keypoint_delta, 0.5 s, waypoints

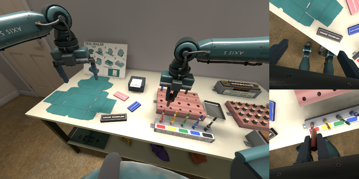R 155 308 313, 0 100 0, 97 0 -26, 13. L -226 233 357, 0 100 0, 98 0 19, 110. Base. Camera 514, 0 64 77, 100 0 0

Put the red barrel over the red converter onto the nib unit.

R488504490510499496485499505 L500500500 B500500500
